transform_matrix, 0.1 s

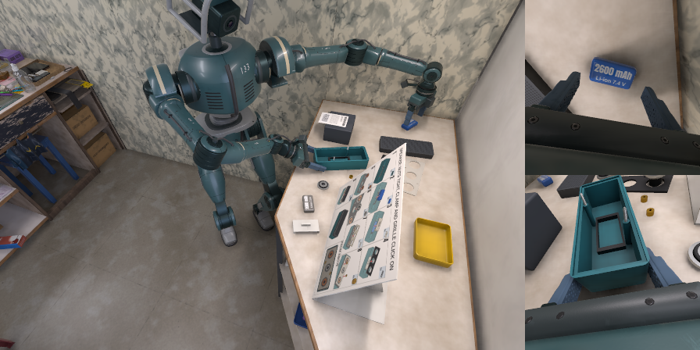R 328 268 18, 36 81 -46, 91 -41 0, 80. L 311 738 50, 1 -1 -100, -22 98 -1, 88. Base. Camera 987 -227 830, -63 23 -74, 40 91 -6
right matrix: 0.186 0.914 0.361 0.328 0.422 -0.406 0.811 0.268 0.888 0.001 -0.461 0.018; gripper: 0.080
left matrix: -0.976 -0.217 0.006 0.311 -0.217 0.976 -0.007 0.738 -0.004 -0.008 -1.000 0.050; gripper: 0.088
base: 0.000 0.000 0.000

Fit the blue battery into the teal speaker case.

right matrix: 0.185 0.913 0.363 0.330 0.419 -0.407 0.812 0.268 0.889 0.002 -0.458 0.017; gripper: 0.070
left matrix: -0.980 -0.200 0.006 0.309 -0.200 0.980 -0.007 0.738 -0.004 -0.008 -1.000 0.042
